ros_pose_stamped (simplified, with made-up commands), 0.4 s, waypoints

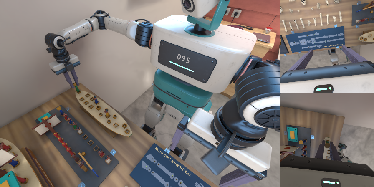R 351 -512 114, 0 0 -100, -100 0 0, 21. L 371 190 266, 0 0 -100, 0 -100 0, 128. Base. Camera 560 134 644, -55 -42 -72, -63 78 3
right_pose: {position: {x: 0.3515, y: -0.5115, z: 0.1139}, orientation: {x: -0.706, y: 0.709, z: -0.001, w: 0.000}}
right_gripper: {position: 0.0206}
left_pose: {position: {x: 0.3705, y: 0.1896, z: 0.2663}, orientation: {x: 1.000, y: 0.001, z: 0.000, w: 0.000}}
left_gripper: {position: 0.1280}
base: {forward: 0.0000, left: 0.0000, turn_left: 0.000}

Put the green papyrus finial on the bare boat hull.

right_pose: {position: {x: 0.3518, y: -0.5105, z: 0.1001}, orientation: {x: -0.699, y: 0.715, z: -0.006, w: 0.001}}
right_gripper: {position: 0.0000}
base: {forward: 0.0000, left: -0.0001, turn_left: 0.000}
